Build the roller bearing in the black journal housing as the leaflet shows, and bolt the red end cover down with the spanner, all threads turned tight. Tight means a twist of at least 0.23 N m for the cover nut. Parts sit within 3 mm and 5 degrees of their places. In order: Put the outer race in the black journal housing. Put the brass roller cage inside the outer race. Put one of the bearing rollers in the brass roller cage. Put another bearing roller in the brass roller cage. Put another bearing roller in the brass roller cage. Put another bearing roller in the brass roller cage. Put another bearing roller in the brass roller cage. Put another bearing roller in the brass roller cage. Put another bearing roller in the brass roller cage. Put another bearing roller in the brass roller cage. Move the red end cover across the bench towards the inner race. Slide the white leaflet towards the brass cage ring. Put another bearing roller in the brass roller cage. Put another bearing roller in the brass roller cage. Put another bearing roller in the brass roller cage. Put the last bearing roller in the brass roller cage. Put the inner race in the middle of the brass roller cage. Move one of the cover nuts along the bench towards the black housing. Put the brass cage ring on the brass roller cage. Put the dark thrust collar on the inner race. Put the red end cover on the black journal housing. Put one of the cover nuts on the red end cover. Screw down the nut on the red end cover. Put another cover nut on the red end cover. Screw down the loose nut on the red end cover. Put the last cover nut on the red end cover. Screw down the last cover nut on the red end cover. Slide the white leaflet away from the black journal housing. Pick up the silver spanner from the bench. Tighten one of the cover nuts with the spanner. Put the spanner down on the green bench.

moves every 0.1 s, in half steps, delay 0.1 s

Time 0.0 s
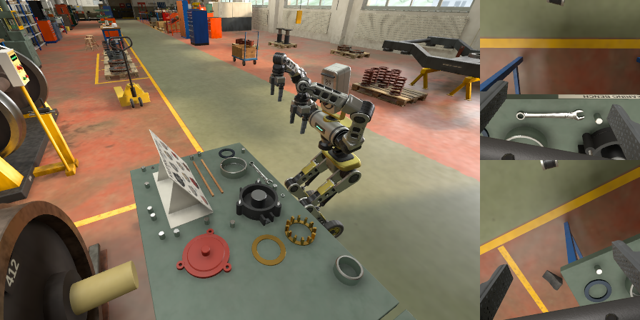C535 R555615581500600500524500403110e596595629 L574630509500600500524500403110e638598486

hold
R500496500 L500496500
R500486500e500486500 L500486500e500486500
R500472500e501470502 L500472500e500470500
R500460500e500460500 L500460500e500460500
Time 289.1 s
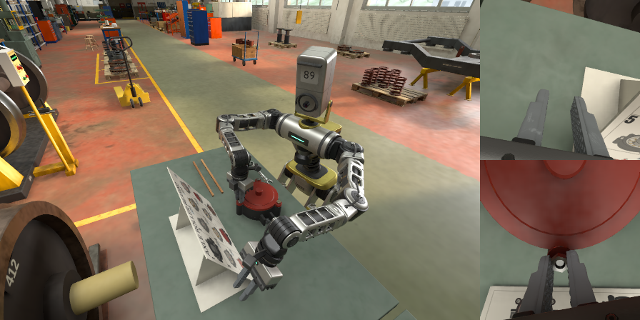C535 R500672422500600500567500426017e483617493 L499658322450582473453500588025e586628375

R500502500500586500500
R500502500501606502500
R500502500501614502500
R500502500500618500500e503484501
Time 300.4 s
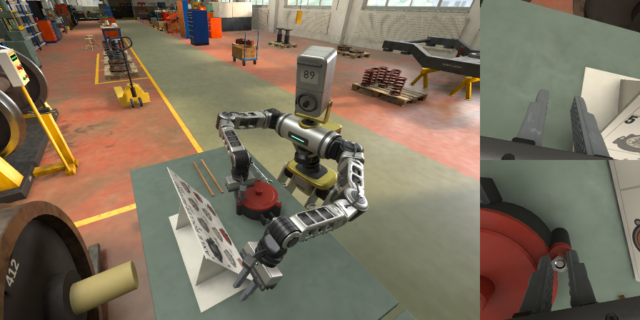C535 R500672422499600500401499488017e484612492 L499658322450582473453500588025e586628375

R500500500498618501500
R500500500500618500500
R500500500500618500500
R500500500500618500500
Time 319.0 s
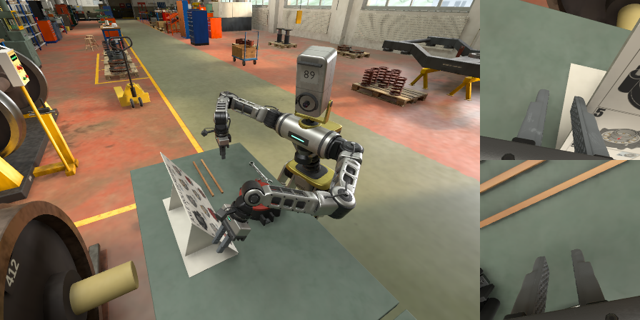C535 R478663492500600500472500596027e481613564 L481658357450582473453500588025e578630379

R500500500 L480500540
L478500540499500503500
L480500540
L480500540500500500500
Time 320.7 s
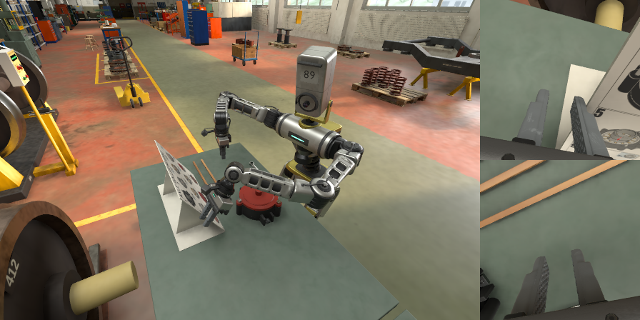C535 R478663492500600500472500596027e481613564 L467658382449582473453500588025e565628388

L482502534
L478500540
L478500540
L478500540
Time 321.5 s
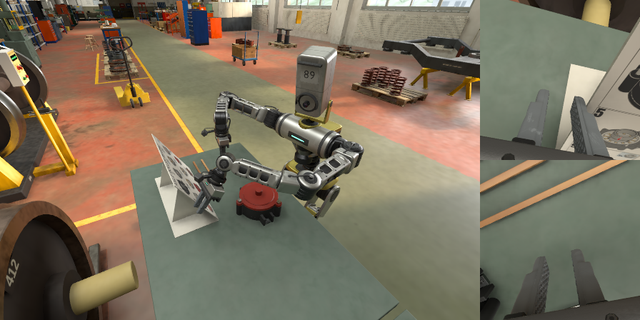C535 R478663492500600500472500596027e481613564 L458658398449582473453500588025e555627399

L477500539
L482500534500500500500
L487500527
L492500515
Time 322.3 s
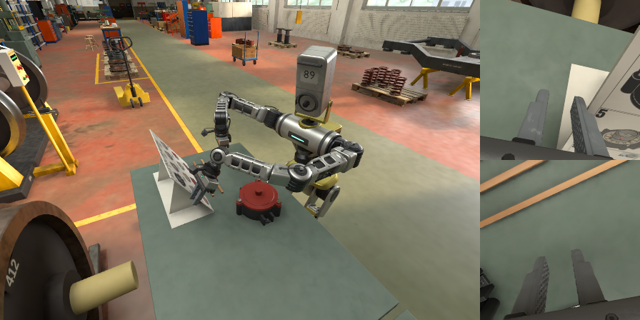C535 R478663492500600500472500596027e481613564 L454658405449582473453500589025e552626403

L514500475
L507500483
hold
hold
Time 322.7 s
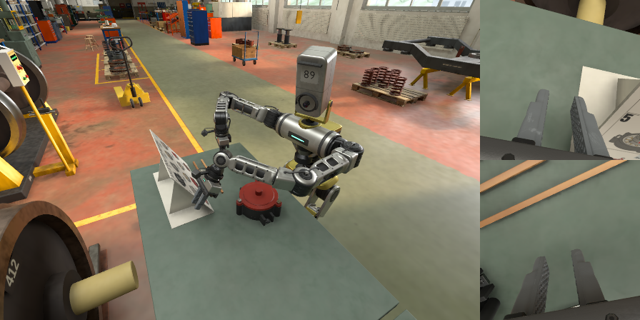C535 R478663492500600500472500596027e481613564 L457658401449582473454500589025e554627400

hold
L508500498
L523502497501500497500
L552504491504500491500
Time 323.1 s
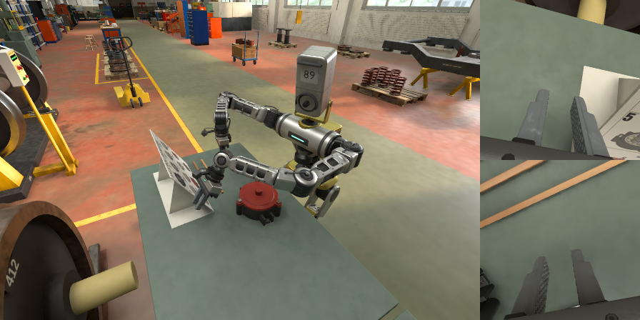C535 R478663492500600500472500596027e481613564 L459658400450582474453500589025e556627398

L581506488509500486500
L608508483510498484500
L623510482511498481500
L630510483511498478500
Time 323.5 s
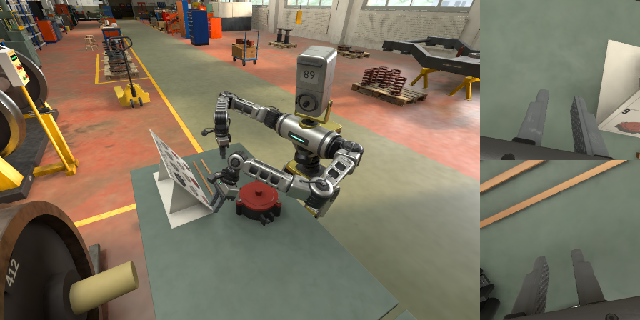C535 R478663492500600500472500596027e481613564 L481659397459589479453500588025e569629385

L632510482511498478500
L631510480511500478500
L630510481511500478500
L630508483511498478500
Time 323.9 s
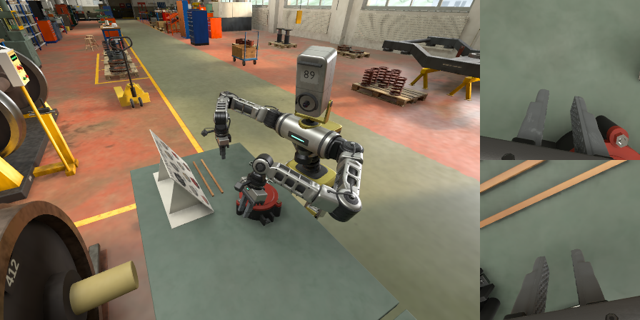C535 R478663492500600500472500596027e481613564 L510661393473595486452499588025e588631374

L632508482511498478500
L632508482511498478500
L632508482511498478500
L628508482510500479500
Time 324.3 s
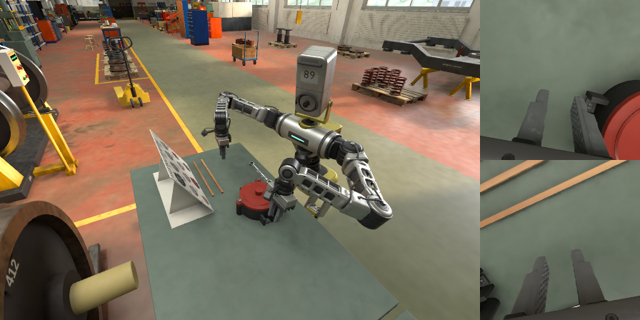C535 R478663492500600500472500596027e481613564 L538663389488599493450500587025e609632369

L620506484511500481500
L596504487510500484500
L567502490505498488500
L536502495503498492500
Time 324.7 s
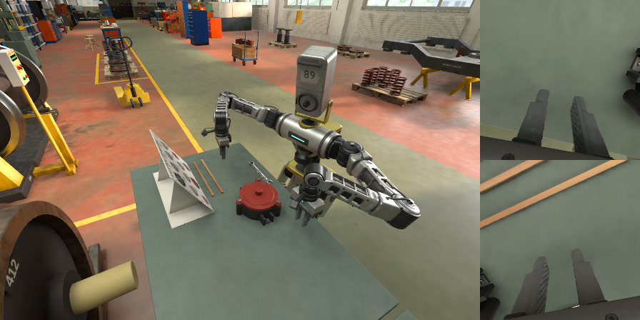C535 R478663492500600500472500596027e481613564 L559664386498600499450500587025e627631370

hold
L502500499
hold
hold
B496500497
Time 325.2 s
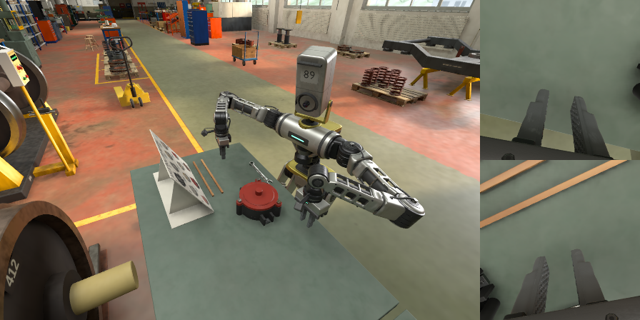C535 R478663492500600500472500596027e481613564 L561664386500600500450500586025e628631370

B486500489
B472501477
L502498504 B459501465
R502498504 L502498504500502500500 B449502457
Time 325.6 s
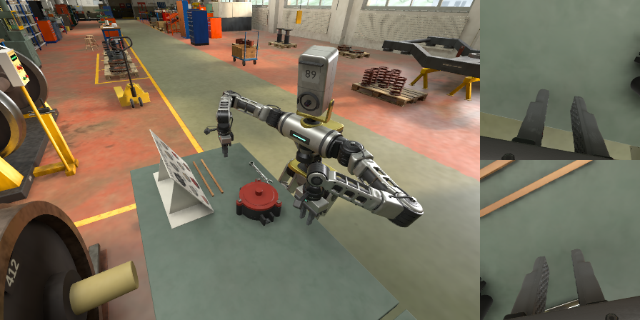C535 R484663503500600500477500597027e494613578 L562664392500600500454500589025e629631375

B443502453
L500500500 B441503451
R503500501 B444503453
B451502459
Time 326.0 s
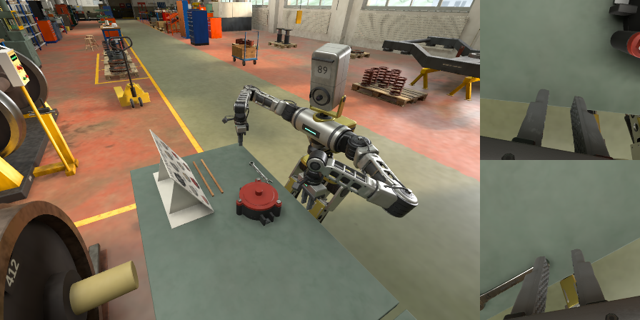C535 R508663533500600500491500600027e529613605 L568664412500600500468500595025e631631385

B461501467
R496500497 B474501478
B489500489
L499502498 B500500492
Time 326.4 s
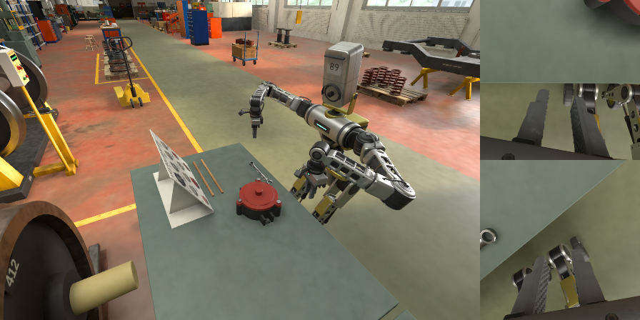C535 R524663549500600500500500600027e547613617 L574664423500600500477500597025e633631389

R496502497 L499502498 B506500482
L500500500 B510500466
R501500502 B513499451
R499502503 L496500502 B515499440
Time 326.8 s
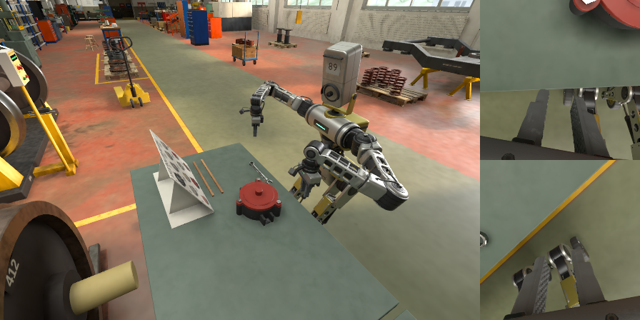C535 R524663555500600500507500600027e553613623 L564664426500600500484500599025e617631388

B516499433
R501500502 B517499431
R501500502500502500500 B517499432
B516499437
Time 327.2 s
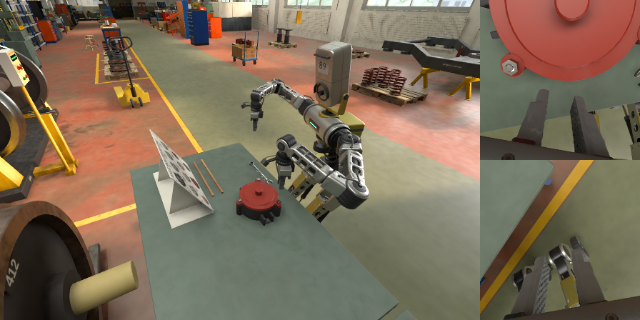C535 R526663575500600500528500596027e569613635 L539664440500600500505500600025e583631392

B513499446
B510499459
R499500498 B507500473
B503500488
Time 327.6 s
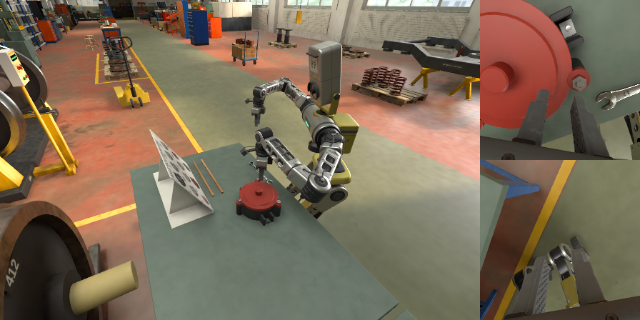C535 R530663589500600500543500590027e580613641 L523664454500600500520500598025e562631399

R498500496500498500500 L501500497
R501498497
hold
hold
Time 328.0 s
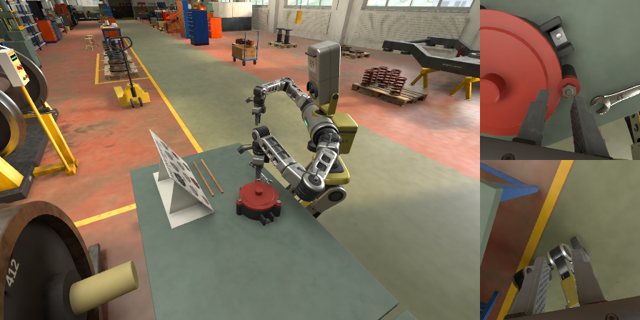C535 R531663589500600500543500590027e580613641 L522664455500600500521500598025e562631399

L503500505500504500514
L506500515500512500500
L512500537500532500500e480494513
L519500560500550500500e466486522
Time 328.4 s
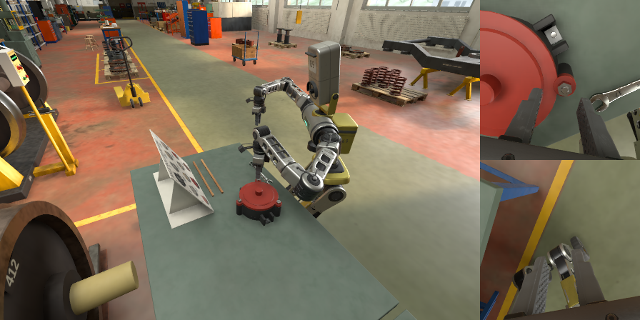C535 R531663589500600500543500590027e580613641 L523664459500600500533500595039e559631400

L526500577500564500500e454480533
L529502584500572500500e446484543
L530502586502572499500e444484549
Re499498498 L528504578502566499500e451482550
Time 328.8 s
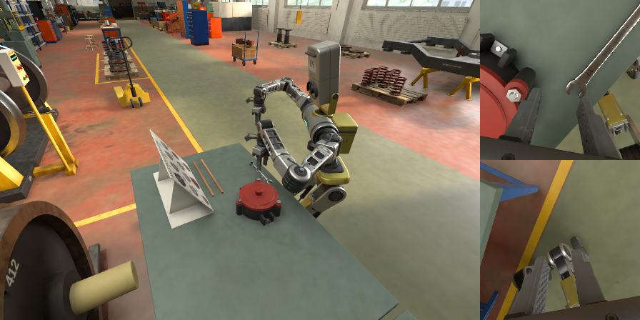C535 R531663589500600500543500590027e580613641 L529665477500600500575500566039e548627409

L519518555500548500500e465492538
L513534534500528500500e478510523
L506546515502512499500
L502552504502504499500
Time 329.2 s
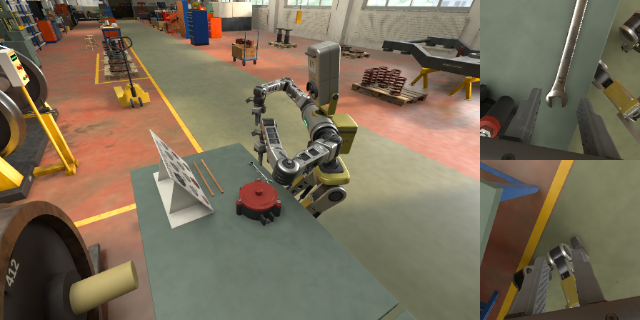C535 R531663589500600500543500590027e581613641 L533671485500600499590500544039e542628415

L500542500
L500524500
L500510500
hold
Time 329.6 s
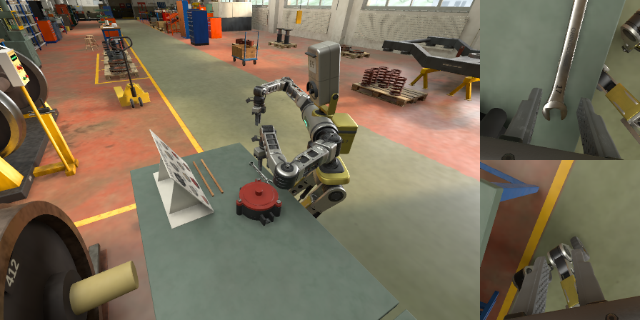C535 R531663589500600500543500590027e581613641 L533678485500600500590500544039e543631414

hold
L500504500
L500514500
L502530499
L502544499
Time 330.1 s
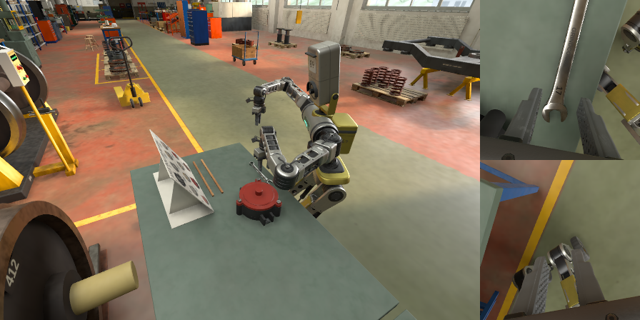C535 R531663589500600500543500590027e581613641 L533680485500600500590500544039e543633414

L502552499
L500550500
L500536500
L500520500
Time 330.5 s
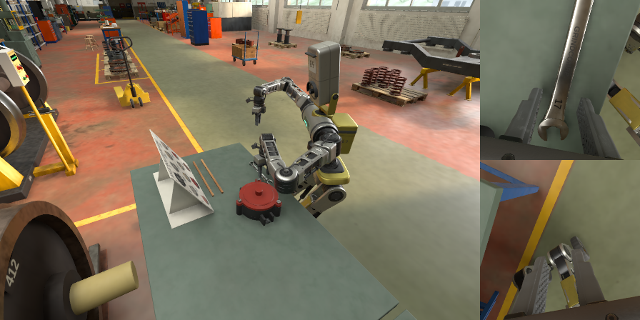C535 R531663589500600500543500590027e581613641 L533691485501600500590500544039e544638414

hold
L500502500500500500468
hold
hold
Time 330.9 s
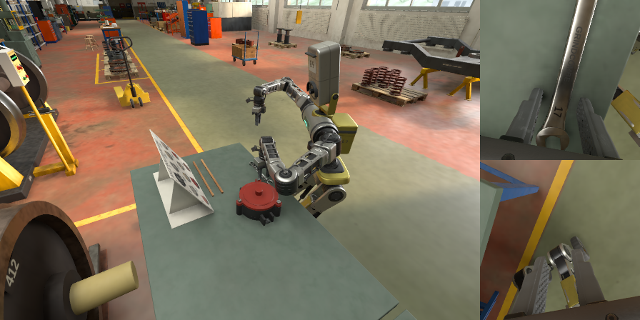C535 R531663589500600500543500590027e581613641 L533692485500600500590500544019e544639414

hold
L500498500
L500490500
L500478500
L500448500
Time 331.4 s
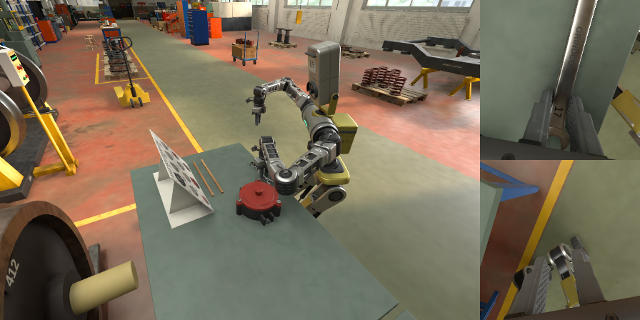C535 R531663589500600500543500590027e581613641 L533691485500600500590500544019e544638414

L500418500
L501402497501496502500
L504402494500490500500
L506426481500474500500
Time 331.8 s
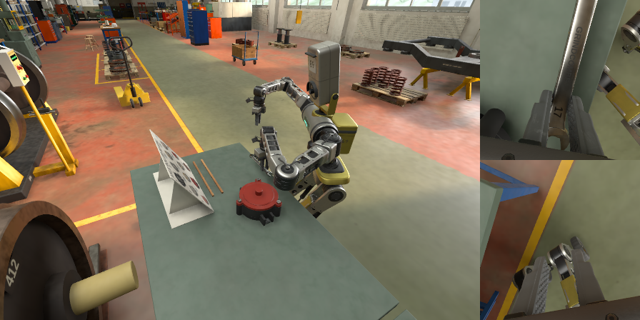C535 R531663589500600500543500590027e581613641 L533673485499600500589500546019e543629414

L509454469500456500500e522470477
L515478454500440500500e538482460
L517494446500428500500e549490455
L518500443500424500500
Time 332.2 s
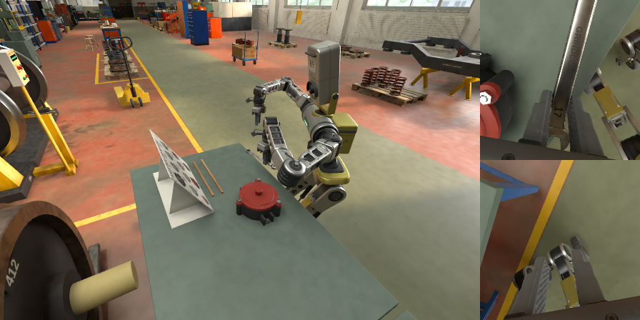C535 R531663589500600500543500590027e581613641 L536664477500600500566500576019e551624406

L518500443500424500500
L519500445500424500500
L519500445500422500500
L518500443500422500500
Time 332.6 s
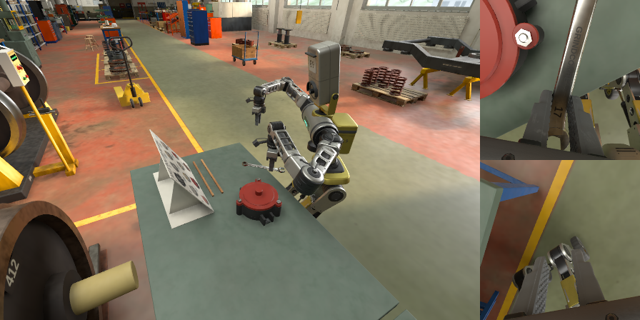C535 R531663589500600500543500590027e581613641 L540664464500600500512500599019e565625396

L518500443500424500500
L518498443500424500500
L518498443499424498500
L518500443499424498500
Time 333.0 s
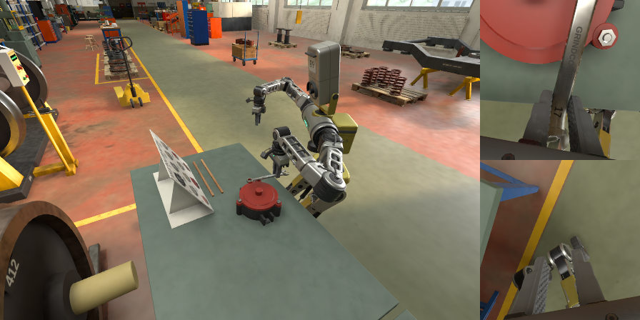C535 R531663589500600500543500590027e581613641 L544664452500600500454500589019e581625390

L518500443500424500500
L519498445498424501500
L519498445498424501500
L516500444500424500500
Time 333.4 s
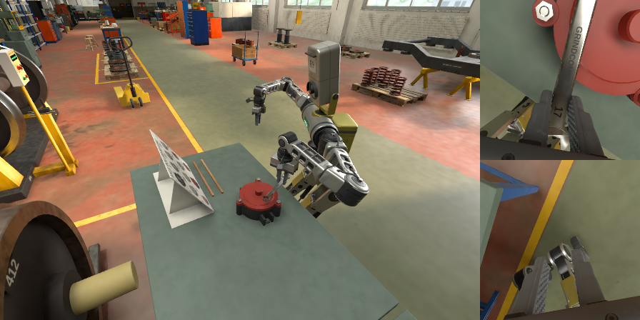C535 R531663589500600500543500590027e581613641 L548664439500600500413500548019e598625388

L518500443500424500500e565504500
L518500443500424500500e561508505
L518498443500424500500e558506508
L518498443499422498500e552502509
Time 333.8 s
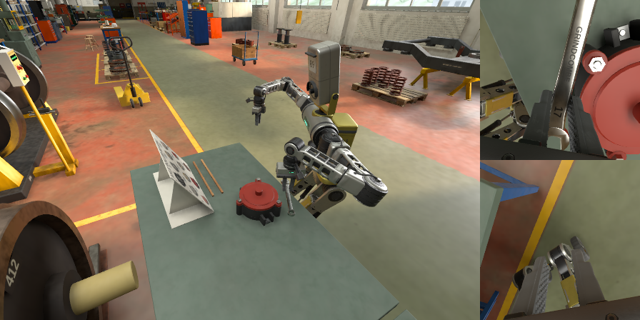C535 R531663589500600500543500590027e581612641 L552664427500600501400500491019e613627389

L518500443497424499500
L517500446498428501500e555484515
L516500452500432500500e548466516
L513506464500450500500e539470514
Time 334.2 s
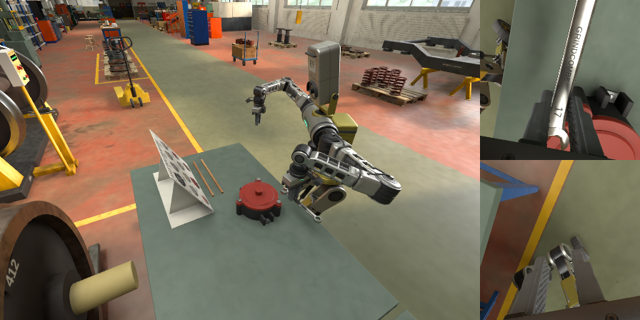C535 R531663589500600500543500590027e581613641 L556664415500600500421500438019e624623392

L508518476500468500500
L503532489498484501500
L501538497
L500530500499500498500
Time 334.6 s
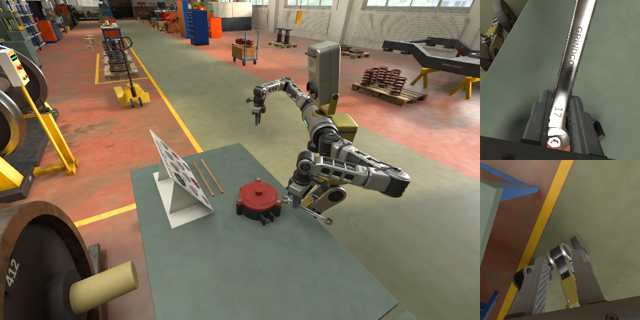C535 R531663589500600500543500590027e581613641 L558670410499600500436500423019e628620393

L500516500
L500506500
hold
hold
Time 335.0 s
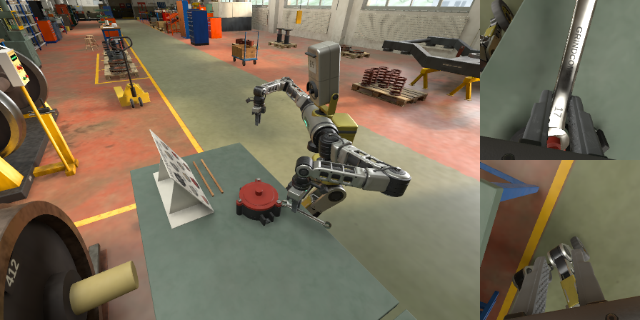C535 R531663589500600500543500590027e581613641 L558673410500600500436500423019e628620393

hold
L496500502
L493500504
L490500503
L491500500500502500500
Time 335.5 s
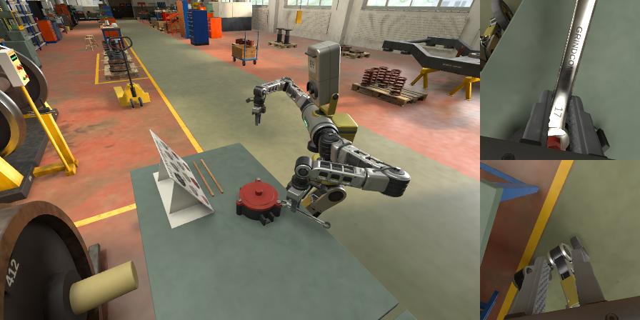C535 R531663589500600500543500590027e581613641 L557673411500600500436500423019e626620393

L492500497500506500500
L492498493500512500500
L487498488500522500500
L484500486498530501500
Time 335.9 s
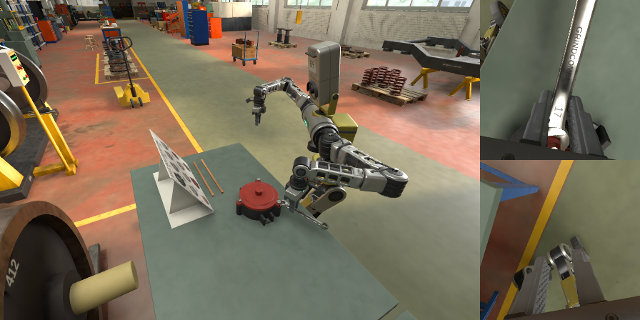C535 R531663589500600500543500590027e581613641 L555673410501600500430501428019e624620392

L482500487498532501500
L480498488499532503500e488510495
L483498493501526502500
L487498496501516502500
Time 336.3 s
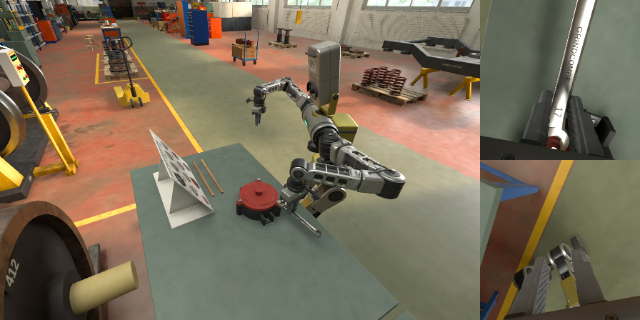C535 R531663589500600500543500590027e581612641 L552673407500600500415500448019e621622391

L488500504498506501500
L488498511
L488498513
L489500510500500500500
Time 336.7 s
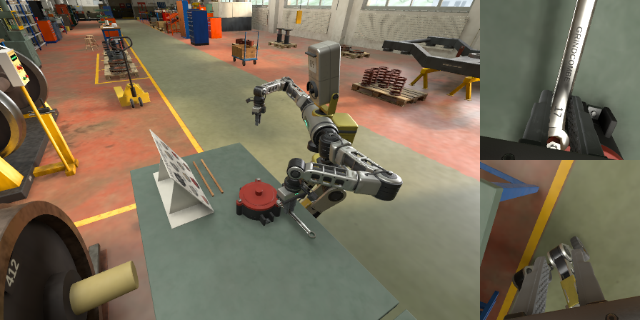C535 R531663589500600500543500590027e581612641 L549673408500600500412500452019e619622390

L491500505500508500500
L491500500500516500500
L486498498501528502500
L482498496501538502500
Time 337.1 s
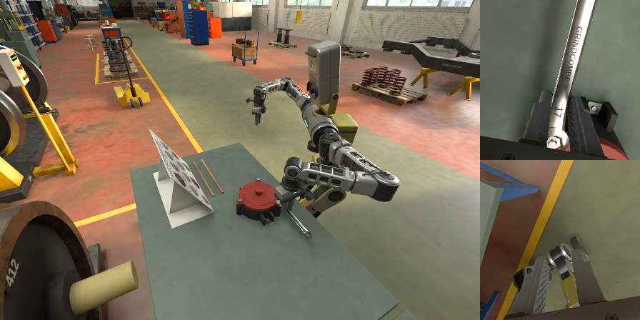C535 R531663589500600500543500590027e581612641 L548673409501600499409500459019e617622389

L478500496501544502500
L479500498501546502500
L477500498500544500500
L478500500500542500500
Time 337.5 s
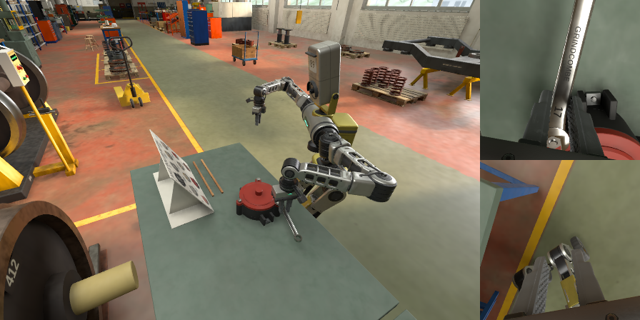C535 R531663589500600500543500590027e581612641 L544673407500600499401500487019e613622389

L483500502501530502500
L487500502501518502500
L490500503501512502500
hold
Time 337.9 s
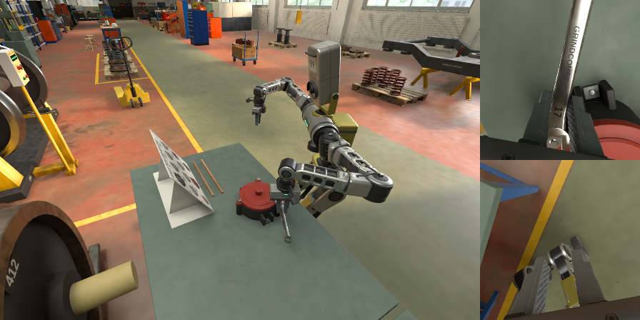C535 R531663589500600500543500590027e581612641 L543673407501600499400501503019e611622388

hold
L495500503501500502500
L497500504501496502500
L500500504501490502500
L502500504501488502500
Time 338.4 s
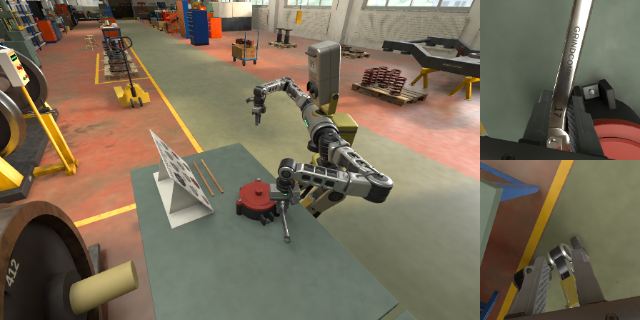C535 R531663589500600500543500590027e581612641 L543673407501600499400501501019e612622389

L502498499501492502500e509508500
L502498495
L505498484
L508498476
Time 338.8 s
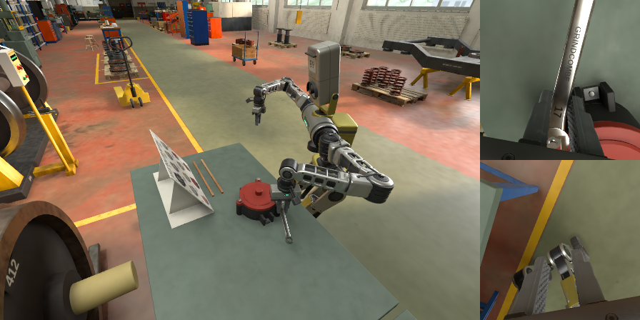C535 R531663589500600500543500590027e581613641 L543673406500600500400500497019e614623389

L505498479
L504494487
L501476493
L499460498
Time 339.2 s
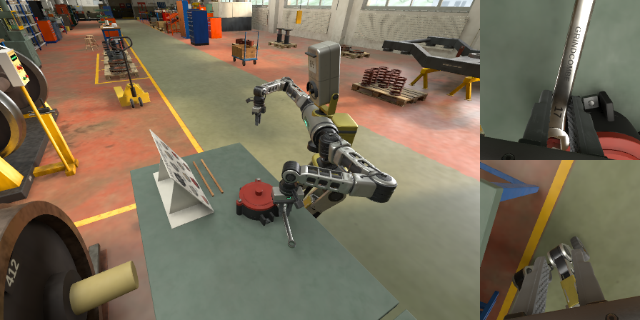C535 R531663589500600500543500590027e581613641 L545672402500600500400500496019e615623389

L487460502
L470470502500498500500
L437484503500494500500
L406496505500494500500
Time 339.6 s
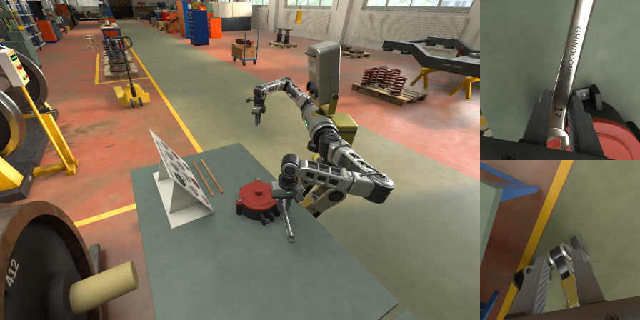C535 R531663589500600500543500590027e581613641 L540664403500600500400500495019e606624388

L386502506499494498500
L381500505498492501500
L393502506498492501500
L412506504498494501500
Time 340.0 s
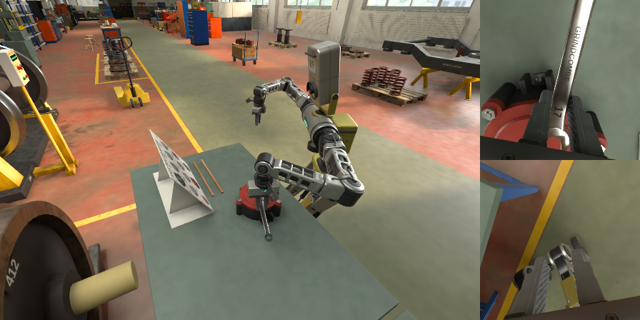C535 R531663589500600500543500590027e581613641 L515664404501600500401501489019e581628390

L445520501499496503500e453504513
L473532500e487500505
L490536498
L499534498
